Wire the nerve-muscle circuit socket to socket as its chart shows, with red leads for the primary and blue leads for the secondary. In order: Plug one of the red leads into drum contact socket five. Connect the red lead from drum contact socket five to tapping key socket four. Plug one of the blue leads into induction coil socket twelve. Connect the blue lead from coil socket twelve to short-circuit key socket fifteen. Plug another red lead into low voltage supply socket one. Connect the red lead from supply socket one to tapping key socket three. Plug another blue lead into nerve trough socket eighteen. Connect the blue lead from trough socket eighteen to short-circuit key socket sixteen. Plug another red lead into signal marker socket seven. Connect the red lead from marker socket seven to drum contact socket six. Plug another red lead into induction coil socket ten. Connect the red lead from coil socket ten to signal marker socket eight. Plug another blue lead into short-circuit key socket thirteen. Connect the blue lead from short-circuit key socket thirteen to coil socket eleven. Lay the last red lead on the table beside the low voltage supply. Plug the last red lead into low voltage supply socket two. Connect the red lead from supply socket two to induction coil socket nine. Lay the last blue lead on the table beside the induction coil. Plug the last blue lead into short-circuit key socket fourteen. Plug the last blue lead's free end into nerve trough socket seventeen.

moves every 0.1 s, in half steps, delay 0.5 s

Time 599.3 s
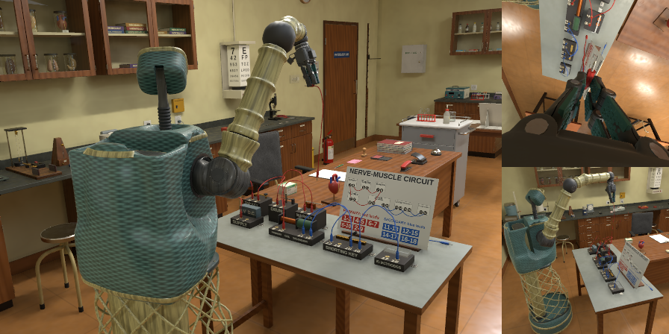C514 R568528755527594479563499578011e524483651

hold
hold
hold
B497500500
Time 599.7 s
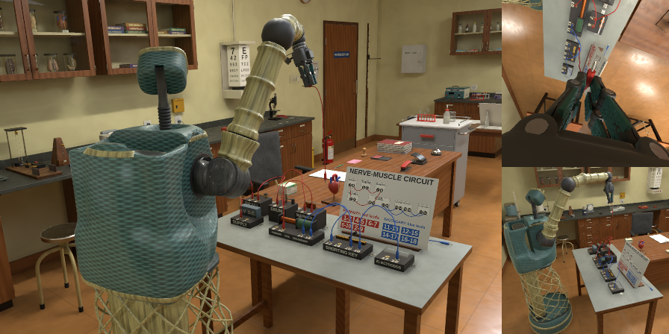C514 R565528752527594479563500578011e524481647

B487500500
B475500501
B463500501
B453500501
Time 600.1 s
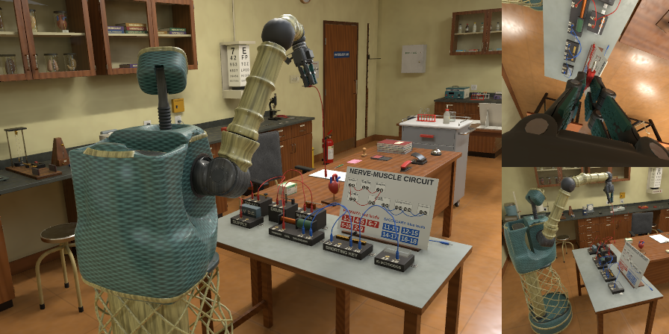C514 R565528752526594478563500578011e524481647

B445500501
B440500501
B438500501
R499498497 B438500501
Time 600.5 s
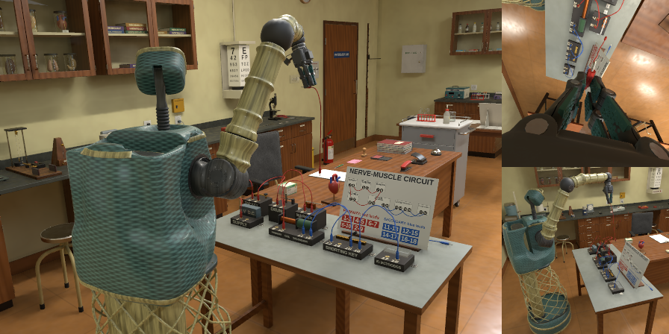C514 R563529748526594478563501578011e521482643

B442500501
B449500501
B458500501
B469500501
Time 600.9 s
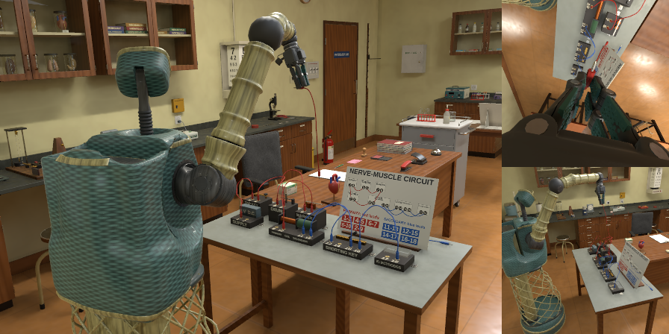C514 R552529727527594478563500578011e511481622

B481500500
hold
hold
hold
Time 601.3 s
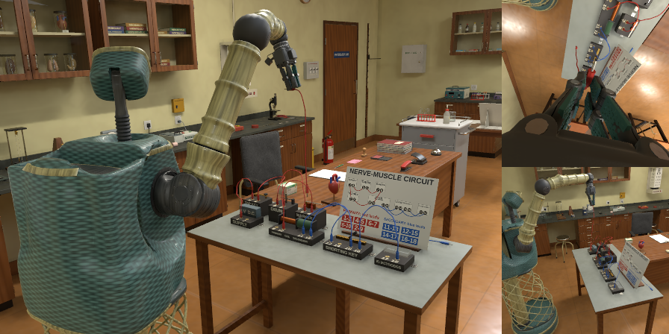C514 R541528704527594479562500578011e500481599

hold
hold
hold
R499502502
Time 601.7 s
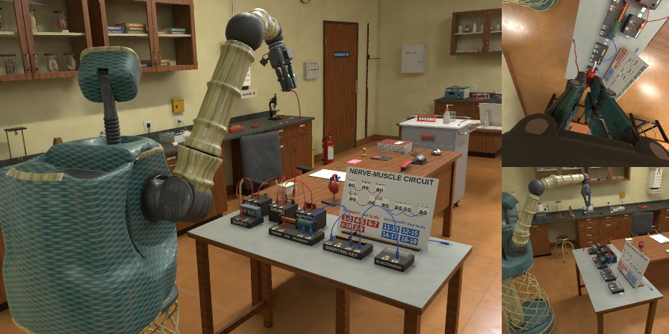C514 R537528696527594479562500578011e496481591

hold
hold
hold
hold
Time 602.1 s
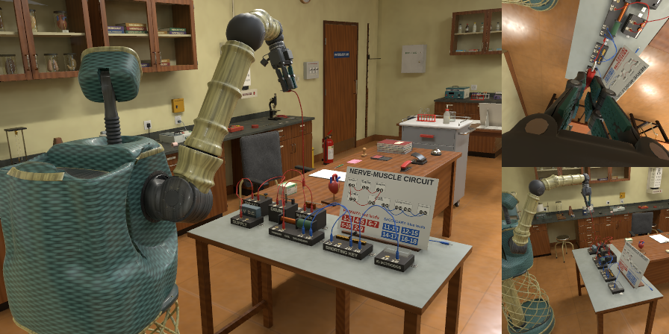C514 R537528696527594479562500578011e496481591

hold
hold
hold
hold
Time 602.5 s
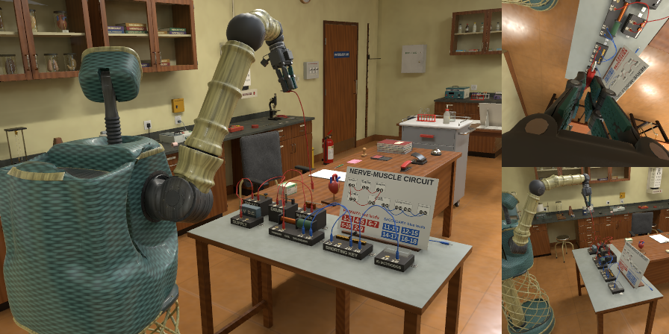C514 R537529697527594479562500578011e496481592

hold
hold
hold
hold
